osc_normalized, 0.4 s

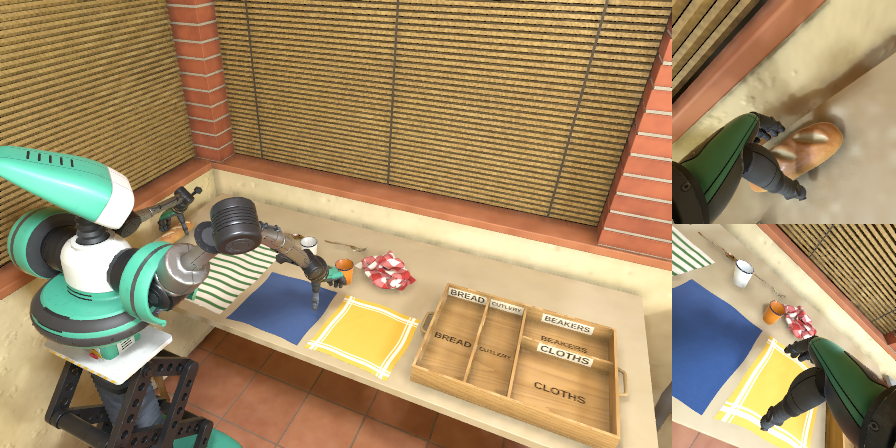R 392 -449 976, 0 0 -100, 100 0 0, 96, tips 15 -12 123, 21 106 124, 4 106 125, -13 107 122, -28 104 102. L 641 398 832, 0 -1 -100, 1 -100 1, 91, tips 15 6 125, 21 -100 126, 4 -100 125, -12 -100 122, -27 -96 107. Base. Camera -555 -961 1915, 76 37 -54, 44 -90 -1

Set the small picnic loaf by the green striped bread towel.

[0.000, 0.000, 0.000, 0.000, 0.000, 0.000, -1.00, 0.000, 0.000, 0.000, 0.000, 0.000, 0.000, 0.000, 0.000, 0.000, 0.000, 0.000, 0.000, 0.000, 0.000, 0.000, -0.014, 0.000, -0.072, 0.000, 0.000, 0.000, -0.75, -0.001, -0.015, 0.002, 0.000, 0.007, 0.000, 0.000, 0.013, 0.000, 0.000, 0.007, 0.000, 0.000, 0.000, 0.000, 0.000, 0.000, 0.000]
